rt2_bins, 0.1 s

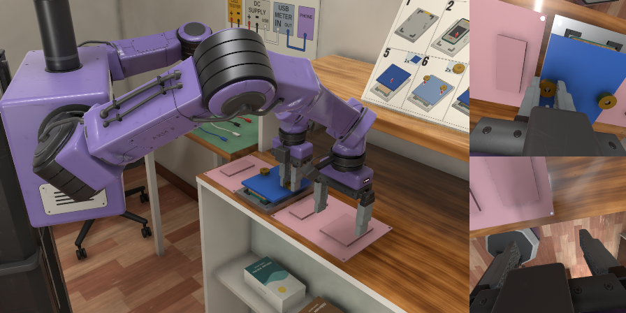R 548 -213 115, 0 0 -100, 42 -91 0, 94. L 541 40 50, 0 0 -100, -48 88 0, 25. Base. Camera 154 -894 654, 22 86 -46, 97 -26 -2

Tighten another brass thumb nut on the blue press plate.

0 128 128 128 128 128 128 0 128 128 128 128 127 85 255 128 128 128
